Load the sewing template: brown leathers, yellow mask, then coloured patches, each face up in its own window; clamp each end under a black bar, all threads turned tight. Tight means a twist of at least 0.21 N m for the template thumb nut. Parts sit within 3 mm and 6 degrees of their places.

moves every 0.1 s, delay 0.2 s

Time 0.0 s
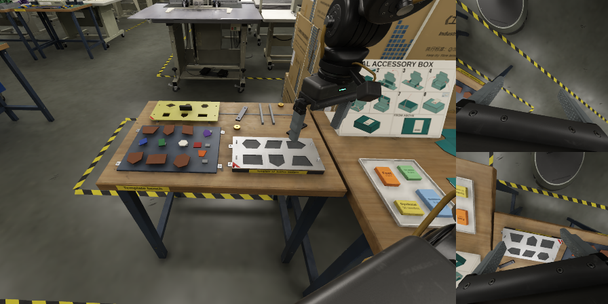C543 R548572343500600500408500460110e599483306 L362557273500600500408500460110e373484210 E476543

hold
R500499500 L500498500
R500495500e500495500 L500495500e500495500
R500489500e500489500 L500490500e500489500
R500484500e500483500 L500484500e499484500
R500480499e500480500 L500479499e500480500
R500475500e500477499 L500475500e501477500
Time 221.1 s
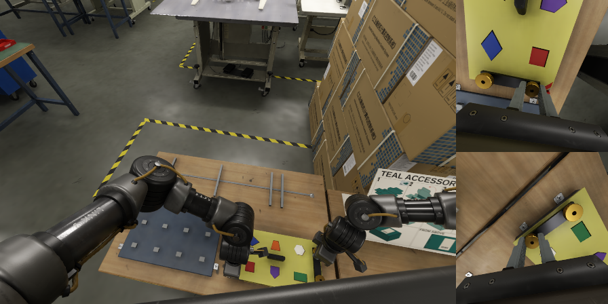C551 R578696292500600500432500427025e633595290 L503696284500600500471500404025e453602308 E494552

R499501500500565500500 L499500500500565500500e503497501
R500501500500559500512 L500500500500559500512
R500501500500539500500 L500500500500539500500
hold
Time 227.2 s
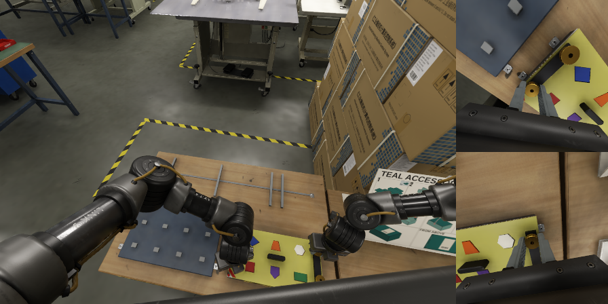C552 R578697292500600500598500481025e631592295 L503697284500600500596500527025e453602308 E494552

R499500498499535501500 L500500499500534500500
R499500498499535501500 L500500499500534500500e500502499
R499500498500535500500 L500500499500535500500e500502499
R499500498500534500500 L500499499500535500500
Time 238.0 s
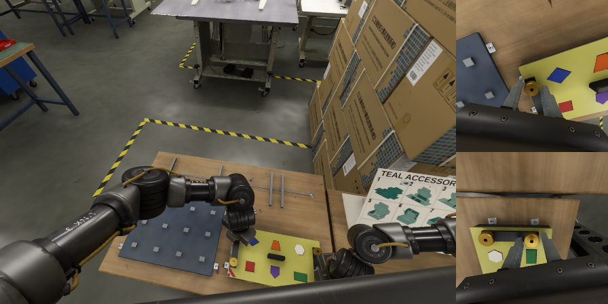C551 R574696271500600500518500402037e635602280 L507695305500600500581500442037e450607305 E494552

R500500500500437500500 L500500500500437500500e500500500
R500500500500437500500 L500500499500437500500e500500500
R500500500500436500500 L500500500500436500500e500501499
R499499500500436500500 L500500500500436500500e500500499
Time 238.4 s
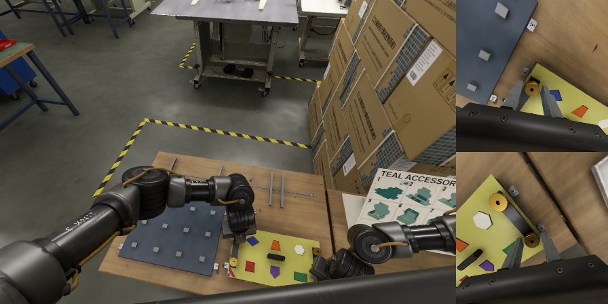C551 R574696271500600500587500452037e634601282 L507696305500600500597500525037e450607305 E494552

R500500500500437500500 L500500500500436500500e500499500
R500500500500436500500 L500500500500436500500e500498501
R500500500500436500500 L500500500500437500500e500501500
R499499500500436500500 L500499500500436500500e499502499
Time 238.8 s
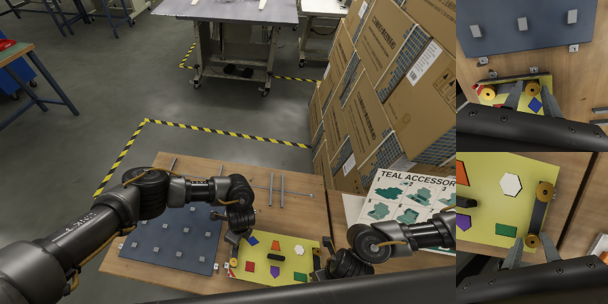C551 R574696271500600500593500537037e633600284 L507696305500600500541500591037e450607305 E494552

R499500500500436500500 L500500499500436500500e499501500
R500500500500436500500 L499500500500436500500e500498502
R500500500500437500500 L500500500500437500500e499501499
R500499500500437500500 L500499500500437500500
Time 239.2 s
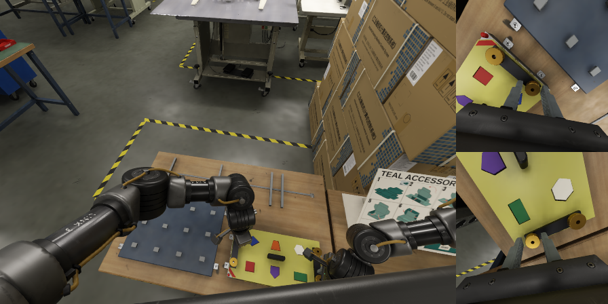C551 R574696271500600500529500596037e632599287 L507696305500600500455500589037e450607305 E494552

R500500500500441500500e498496507 L500500499500441500500
R500500499499461500500 L499500500500461500500
R500500500500484500500 L499500500500484500500
hold
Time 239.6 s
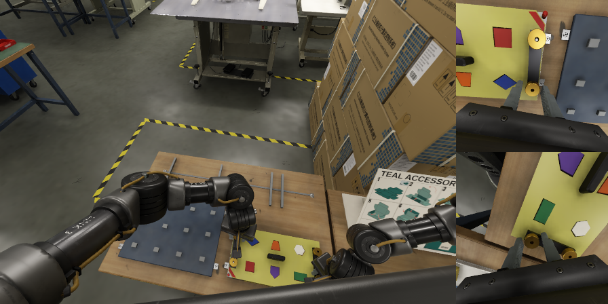C551 R574696271500600500446500584037e632598289 L507696305500600500403500524037e449610303 E494552

R500500500500500500500
hold
L500500500
hold
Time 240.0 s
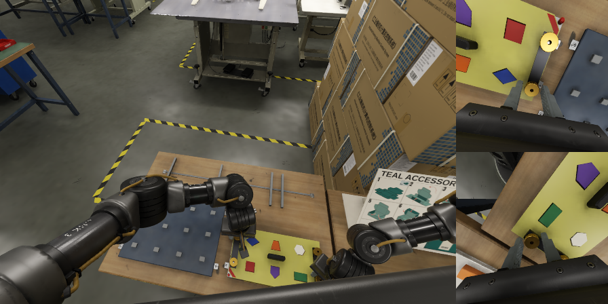C551 R574696271500600500435500576037e632598290 L507696305500600500400500509037e449611302 E494552

R500500500500500500477 L500500500500500500477
hold
hold
hold
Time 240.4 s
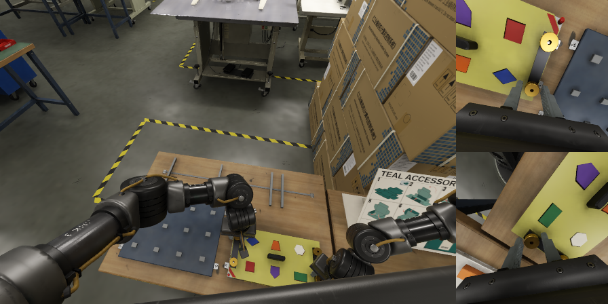C551 R574696271500600500435500576035e632598290 L507696305500600500400500510037e449611302 E494552

hold
hold
R500500500500513500500 L500500500500513499500
R500500500500537500500 L500500500500536499500
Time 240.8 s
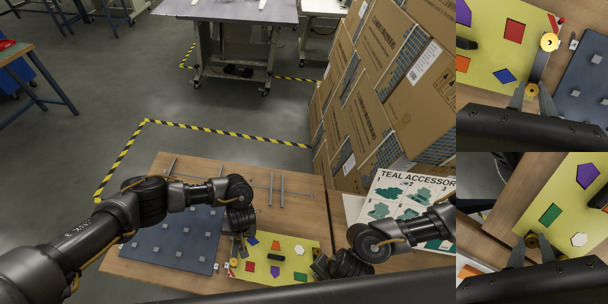C551 R574696271500600500434500576026e632598290 L507696305500600500400500510026e449611302 E494552

R500500500500556500500 L500500500500554500500e504484512
R500500500500563500500 L500500500500562500500
R500500500500564500500 L501500500500563500500
R500500500500564500500e501502495 L501500500500563500500
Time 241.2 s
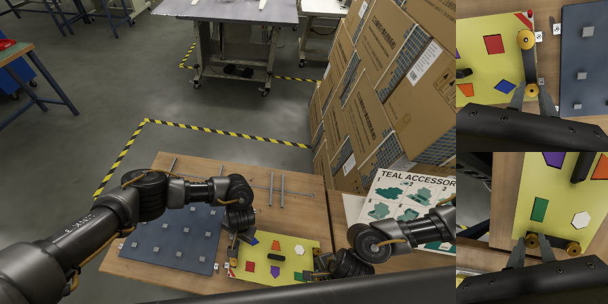C551 R574696271500600500482500598026e632598288 L507696305500600500419500558025e450608305 E494552

R500500499500564500500 L501500500500563500500
R500500499500564500500 L501500500500563500500e511479510
R500500499500564500500 L501500499501562500500
R500500499500564500500 L501500499501562500500e507488505
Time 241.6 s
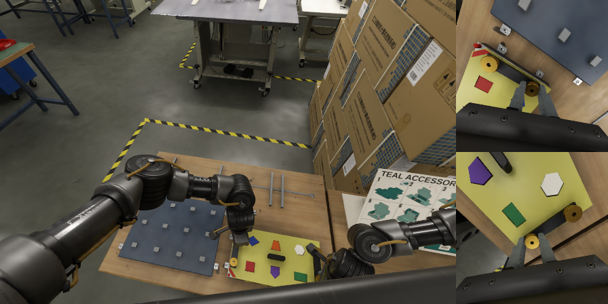C551 R574696271500600500565500576026e633599286 L507696305500600500493500600025e452601309 E494552

R499500499500564500500 L501500499500563500500e503497501
R499500499500563500500 L501500499500563500500e500502499
R499500499500564500500 L501500499500562500500e500503499
R499500499500564500500 L501500498500562500500e501500500
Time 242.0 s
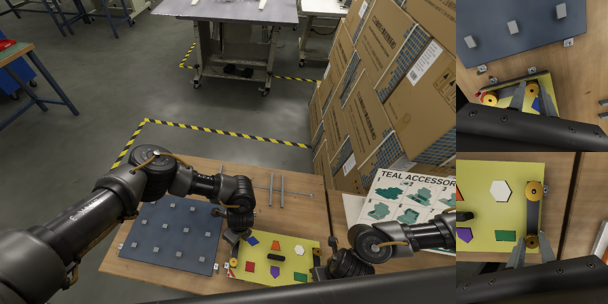C551 R574696271500600500600500497026e634600283 L507696305500600500572500570025e455596311 E494552

R499500499500563500500 L501500498500562500500e502499500
R498500499500564501500 L500500498500563500500e501501499
R498500499500565501500 L500500498500563500500e500501499
R498500499500564501500 L500500498500563500500e500501499
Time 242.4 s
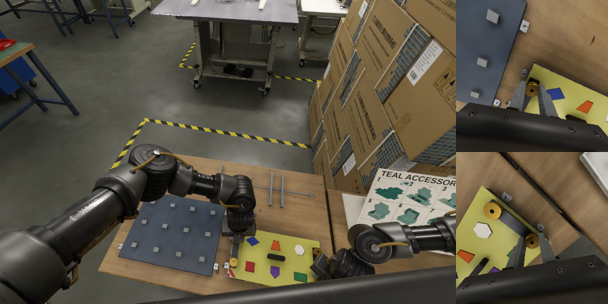C551 R574696271500600500561500421026e634601281 L507696305500600500600500491025e455595311 E494552

R498500499500564500500 L500500498500563500500e502500500
R498500499500564500500 L500500498500563500500e501500500
R498500499500564500500 L499500499500563500500e500502499
R498500500500564501500 L499500499501562500500e499502499
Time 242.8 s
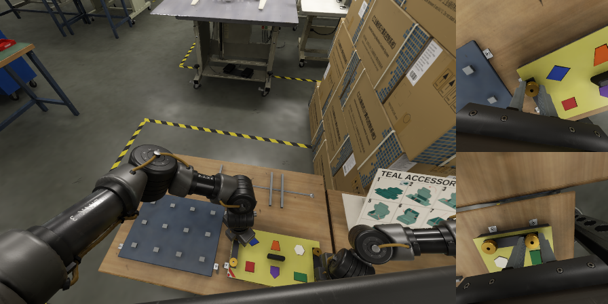C551 R574696271500600500477500403026e635602279 L507696305500600500557500418025e455595311 E494552

R498500500500563501500 L499500499501562500500e500500500
R498500500500563500500 L499500499500562500500e501500500
R498500500500564500500 L499500499500563500500e500501500
R499500500500565500500 L499500499500563500500
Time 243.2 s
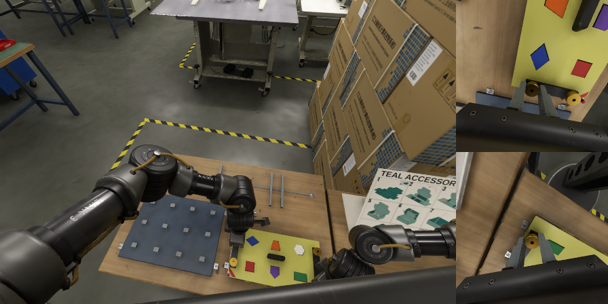C551 R574696271500600500410500456026e635603277 L507696305500600500474500403025e455596311 E494552

R499500500500551500510 L499500500500550500512
R499500500500527500500 L499500500500527500500
hold
hold
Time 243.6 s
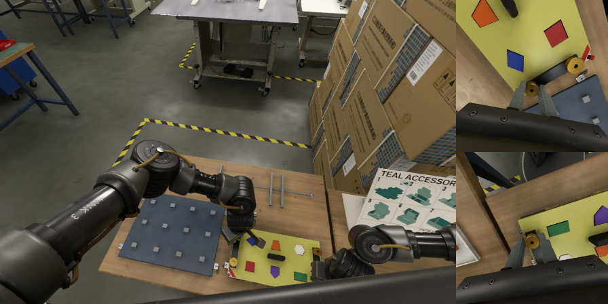C551 R574696271500600500405500531036e636604275 L507696305500600500415500448028e456593312 E494552

R500500500500487500500e500497504 L500499500500486500500
R500500500500463500500 L500499500500463500500e492515494
R500500500500444500500 L500500500500444500500
R499500500500437500500 L500501500500437500500
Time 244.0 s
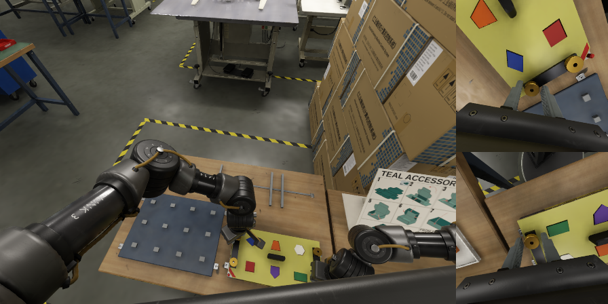C551 R574696271500600500403500522036e635604275 L507696305500600500420500440037e456593312 E494552

R499500500500436500500 L500500500500436500500
R500500500500436500500 L500500500500437500500
R500500500500436500500e500497507 L500500500500436500500
R500500500500437500500 L499501500500436500500
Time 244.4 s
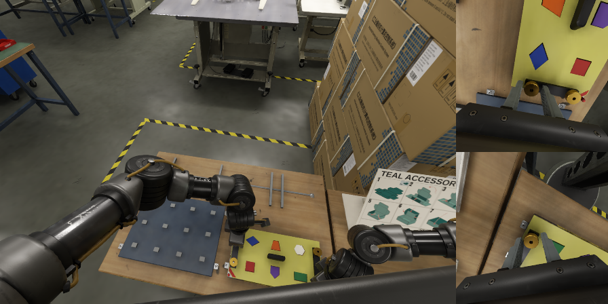C551 R574696271500600500420500440036e635603277 L508696305501600500494500400037e452601309 E494552

R500499500500436500500 L500500500500436500500e498510494
R500500499500435500500 L499500500500436501500e501501499
R500500500500437500500 L500499500500437500500e502498501
R501500500500436500500 L500500500500436500500e501499501
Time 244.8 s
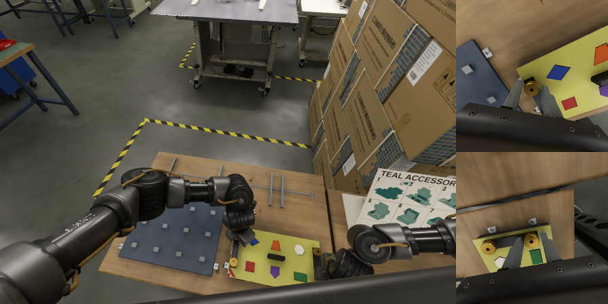C551 R574696271500600500495500400036e635602279 L507696305500600500573500432037e450607305 E494552

R500500500500436500500 L500500500500436500500e500501500
R500500500500436500500 L500500500500436500500e501500500
R499500500500436500500 L500500499500436500500e501500500
R500499500500436500500 L500500499500436500500e500501499
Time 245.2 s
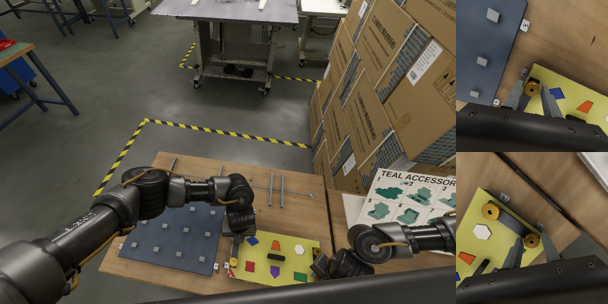C551 R574696271500600500574500433036e634601281 L507696305500600500599500513037e450607305 E494552

R500500500500437500500 L500500500500437500500e500501499
R500500500500436500500 L500500500500436500500e501498500
R500500500500436500500 L500500500500436500500e501498501
R500499500500435500500 L500500500500436500500e500501499
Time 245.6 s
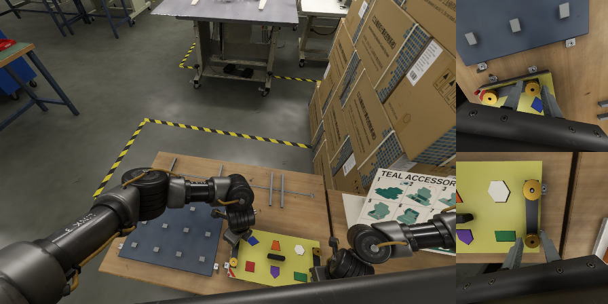C551 R574696271500600500599500515036e634600284 L507696305500600500552500585037e450607305 E494552

R499500500500436500500 L500500500500436500500e499502499
R499500500500436500500 L499500500500436500500e500500500
R500500500500436500500 L499500500500436500500e500498502
R500500500500436500500 L500499500500436500500e499501499
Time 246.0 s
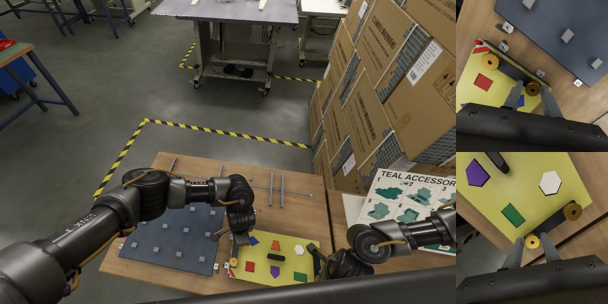C551 R574696271500600500551500586036e633599286 L507696305500600500467500594037e450607305 E494552

R500500500500437500500 L500499500500437500500
R500500500500436500500 L500500500500436500500
R500500499500450500500 L499501499500449499500e496512491
R500499499499473500500 L499500500500473499500
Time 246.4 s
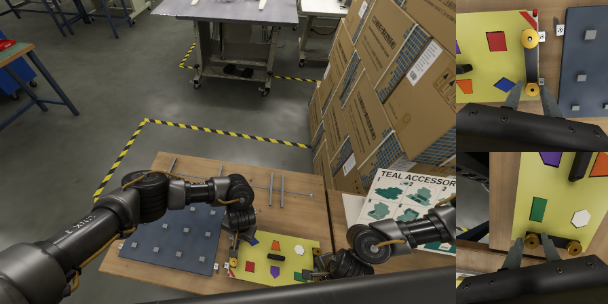C551 R574696271500600500465500594036e632598288 L507696305500600500406500534037e450609304 E494552

R500499500 L500500500500492500500
R500500501500499500500
hold
hold
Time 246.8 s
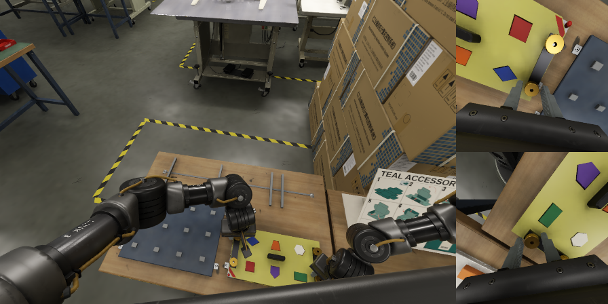C551 R574696271500600500435500576036e632598289 L507696305500600500400500499037e449612302 E494552

R500500499500500500478 L500499500500501500477
hold
hold
L500500500
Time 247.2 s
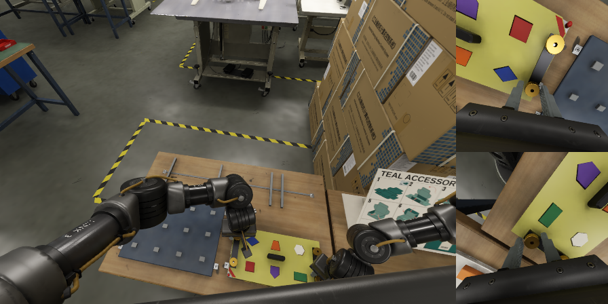C551 R574696271500600500435500576036e632598289 L507696305500600500400500500027e449612302 E494552

hold
hold
R500500500500504500500 L500500500500504500500
R500500500500525500500e500500501 L500500500500524500500
R500500500500548500500 L500500500500547500500
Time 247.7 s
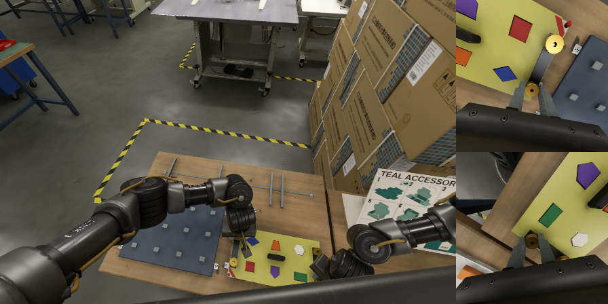C551 R574696271500600500435500576025e632598289 L507696305500600500400500500026e449612302 E494552

R500500500500560500500 L500500500500560500500
R500500500500563500500 L500500500500563500500
R500500500500565500500 L501500500500564500500e506481512
R500500499500565500500 L501500500500564500500
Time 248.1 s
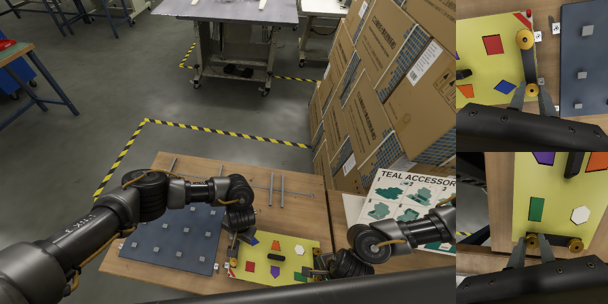C551 R574696271500600500493500600025e632598288 L507696305500600500420500560025e450608304 E494552

R500500499500564500500e501502496 L501500500500563500500
R500500499500564500500 L501500499500564500500
R500500499500564500500 L501500499500564500500
R500500499500564500500 L501500499500564500500e508488505
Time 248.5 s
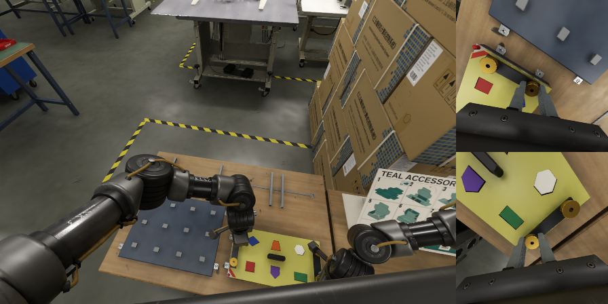C551 R574696271500600500574500567025e633599285 L507696305500600500495500600025e452601309 E494552

R499500498500564500500 L501500499500563500500e504495502
R499500498500564500500 L501500499500564500500e501501499
R499500498500564500500 L501500499500564500500e500503498
R499500498500564500500 L501500499500563500500e501500499
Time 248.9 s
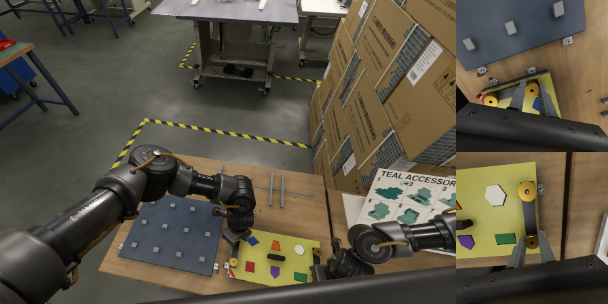C551 R574696271500600500599500485025e634600283 L507696305500600500574500567025e455596311 E494552

R498500498500565501500 L500500498500564500500e502499500
R498500498500564501500 L500500498500564500500e501500500
R498500499500564501500 L500500498500564500500e500503499
R498500499500563500500 L500500498500563500500e500502499
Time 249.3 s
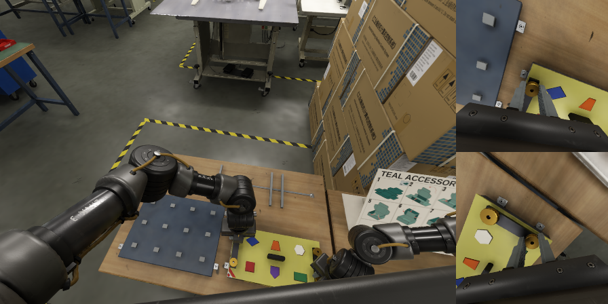C551 R574696271500600500550500414025e635601280 L507696305500600500599500485025e455596311 E494552

R498500499500564500500 L500500498500563500500e500501499
R498500499500564501500 L500500499500564500500e500500500
R498500500500565501500 L500500499500564500500e500502499
R498500500500564501500 L500500499500564500500e500502499
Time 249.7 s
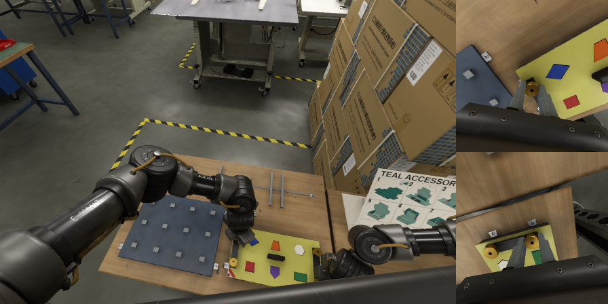C551 R574696271501600500466500406025e635602278 L507696305500600500551500414025e455596311 E494552

R498500500500565500500 L499500499500564500500e499501500
R498500500500564500500 L499500499500564500500e499501500
R498500501500564500500 L499500499500564500500e502497501
R499500501500560500512 L500500499500560500512
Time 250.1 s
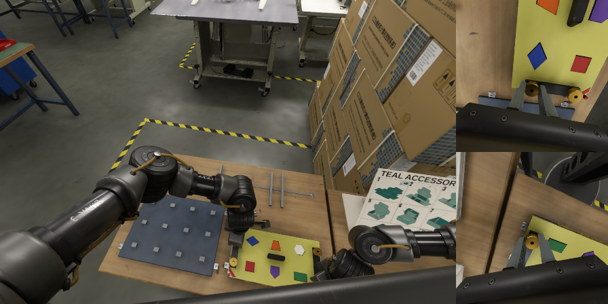C551 R574696271500600500405500468025e635603276 L507696305500600500466500406025e455596311 E494552

R499500501500540500500 L500500500500540500500
R499500501500517500500
L499500501
R500500500500496500500 L499500500500496500500
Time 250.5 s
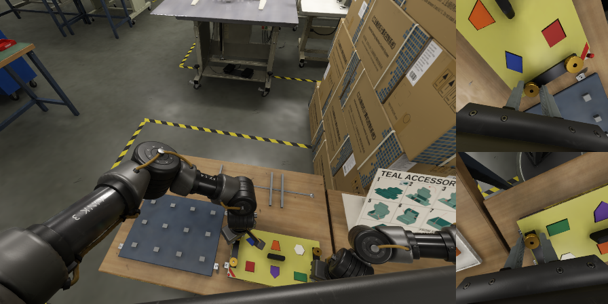C551 R574697271500600500406500534037e635604275 L507696305500600500414500448037e457594312 E494552

R500500499500475500500 L499500500500475500500
R500500499500453500500e500497506 L500500499500452500500
R500500500500439500500 L500500500500439500500
R500499501500436500500 L500500500500436500500
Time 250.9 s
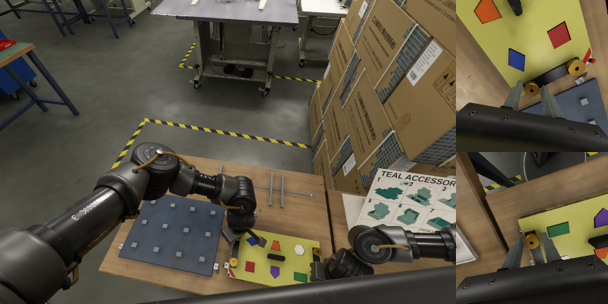C551 R574697271500600500401500514037e635604274 L507696305500600500427500432037e456594312 E494552

R500500500500437500500 L499500501501437500500
R500500500500436500500e500497506 L500500500501436500500
R500500499500436500500 L500500500500436500500
R499500499500436500500 L500500500500436500500e495514491
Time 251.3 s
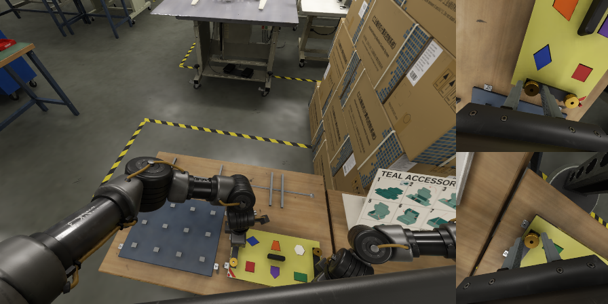C551 R574697271500600500425500434037e635603277 L507696305500600500505500400037e452602308 E494552

R499500500500436500500 L500500500500437500500e497509494
R500500500500435500500 L500500500500436500500e499503498
R501500500500436500500 L500500500500436500500e500499501
R500500500500437500500 L500500500500436500500e501499501
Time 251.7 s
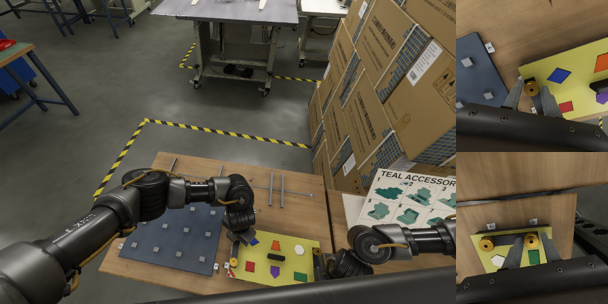C551 R574697271500600500505500400037e635602279 L507696305500600500581500441037e450608305 E494552

R500500500500436500500 L500500499500436500500e500501499
R500499500500436500500 L500500500500436500500e500501500
R500499500500436500500 L500500500500436500500e501499501
R499500500500436500500 L500500500500436500500e501498501
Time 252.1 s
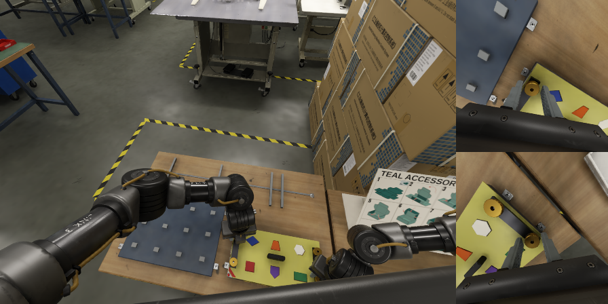C551 R574697271500600500580500441037e634601281 L507696305500600500597500526037e450608305 E494552

R500500500500436500500 L500500500500437500500e500500499
R500500500500436500500 L500500500500436500500e500501499
R500500499500436500500 L499500500500436500500e501499501
R499500500500436500500 L499500500500436500500e501499501
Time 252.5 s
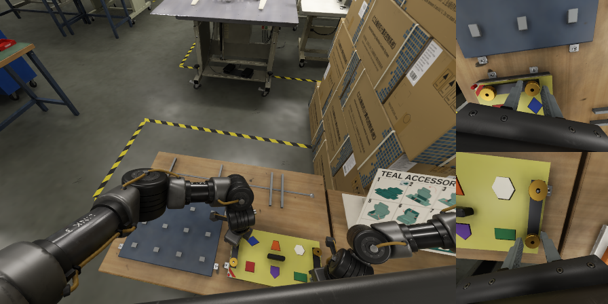C551 R574697271500600500597500525037e633600284 L507696305500600500541500591037e450608305 E494552

R499500500500437500500 L500500500500437500500e500501499
R500500500500436500500 L500500499500436500500e500502499
R500500500500437500500 L500499500500437500500e500500500
R500499500500437500500 L500499500500437500500e499503498
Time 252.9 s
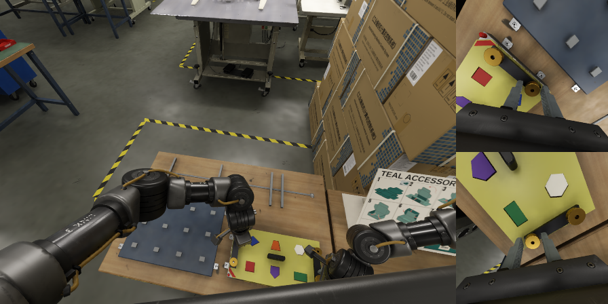C551 R574697271500600500541500591037e633599286 L507696305500600500455500589037e450608305 E494552

R500499500500437500500 L500500500500436499500
R500500500500441500500 L499501499500440500500
R500500499499460500500 L499500500500460500500
hold
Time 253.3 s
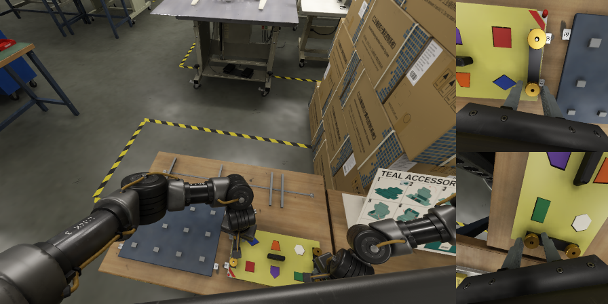C551 R574696271500600500457500590037e632598288 L507696305500600500402500522037e449610303 E494552

R500500500500497500500
hold
hold
L500500499
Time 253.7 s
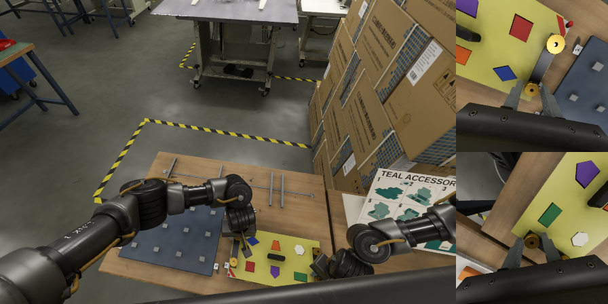C551 R574696271500600500436500577037e632598289 L507696305500600500400500498037e449612301 E494552

hold
R500500500500500500477 L500500500500500500477
L500500500
hold
hold
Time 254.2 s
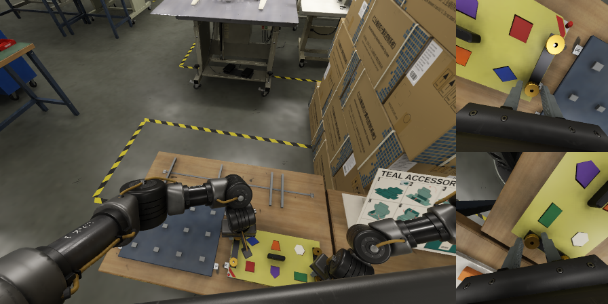C551 R574696271500600500436500577037e632598289 L507696305500600500400500499037e449613301 E494552

hold
hold
R500500500500504500500 L500500500500504500500
R500500500500524500500e499499501 L500500500500523500500e501492506
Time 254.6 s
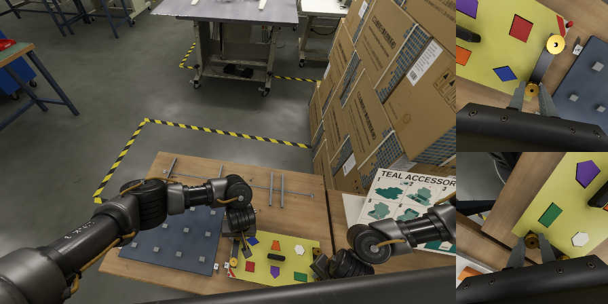C551 R574696271500600500436500577026e632598289 L507696305500600500400500499026e449613301 E494552

R500500500500546500500 L500500500500545500500
R500500500500558500500 L500500500500558500500
R500500500500561500500 L500500500500561500500
R500500500500562500500 L501500500500562500500e507482512
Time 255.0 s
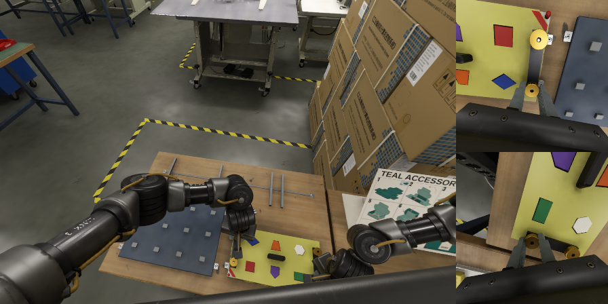C551 R574697271500600500472500596025e632598289 L507696305500600500408500538025e450610303 E494552

R500500500500560500500 L501500500500560500500
R500500499500551500500 L501500500500551500500
R500500499500542500500e500501498 L501500500500542500500
R500500499500537500500 L501500499500537500500
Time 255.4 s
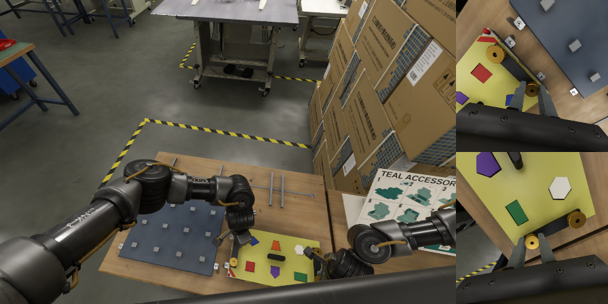C551 R574697271500600500552500585025e633599286 L507696305500600500466500594025e451603308 E494552

R500500499500536500500 L501500499500536500500
R500499499500536500500 L501500499500535500500e509487506
R499499499500536500500 L501500499500535500500e507492504
R499499499500536500500 L501500499500536500500e504497501
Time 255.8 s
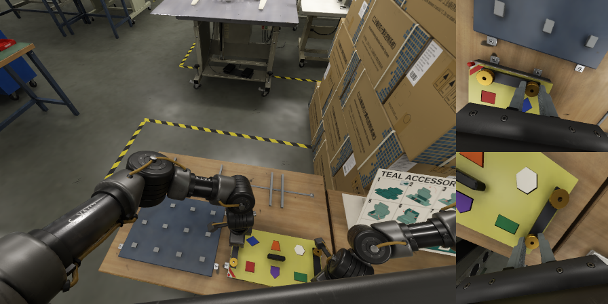C551 R574697271500600500588500547025e634600285 L507697305500600500518500598025e453599310 E494552

R499499498500535500500 L501500499500536500500
R499499498500535500500 L501500499500535500500e502500499
R499499498500535500500 L501500499500535500500
R499499498500536500500 L501500498500536500500e499504498
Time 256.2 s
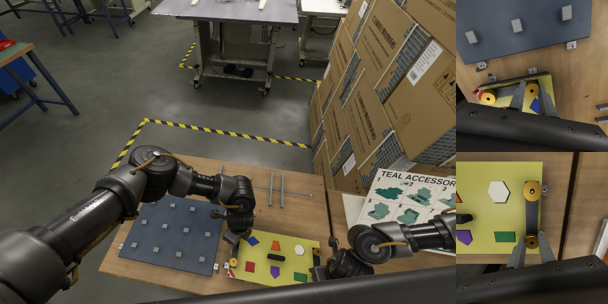C551 R574697271500600500600500499025e634600283 L507696305500600500563500578025e455596311 E494552

R499499498500536500500 L501500498500536500500
R499499498500536500500 L501500498500535500500e499504498
R498499498500535501500 L501500498500535500500
R498499499500536501500 L500500498500535500500e500502499
